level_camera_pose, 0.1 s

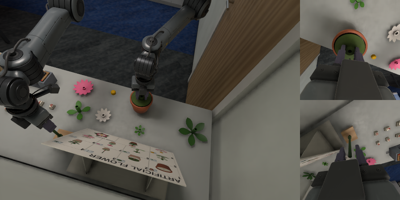R -304 543 209, 0 100 0, -87 0 49, 34. L 28 626 406, 0 100 0, -100 0 -1, 30. Base. Camera 731, 9 85 52, 99 -11 0
R424636302500600500413500549034 L507657351500600500400500499030 B500500500

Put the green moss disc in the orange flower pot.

R424638302500600500413500549034 L507658351500600500400500499000
